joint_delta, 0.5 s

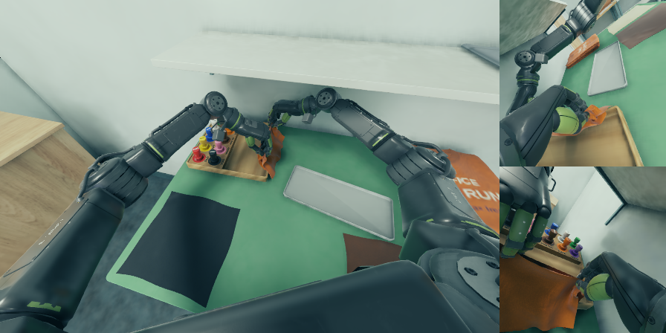R joints 63 48 -56 74 100 -47 -37, 636 -233 85, 24 26 -93, 65 67 36, 0, tips 19 47 122, 20 60 127, 3 50 124, -13 48 122, -28 50 109. L joints 73 3 -67 62 102 -68 -53, 491 -144 83, -4 -21 -98, 21 95 -21, 0, tips 20 -50 121, 23 -63 125, 7 -52 126, -12 -51 122, -28 -53 109. Torso joints 336. Base. Head -12 50. Camera 99 -18 500, 63 -13 -77, -21 -98 0

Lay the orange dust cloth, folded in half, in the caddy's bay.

R520452475467459496529500t501528484i499475489m501493496r500500500l500500500 L497524497501490487490500t499475485i497519493m498511493r500501500l500500500
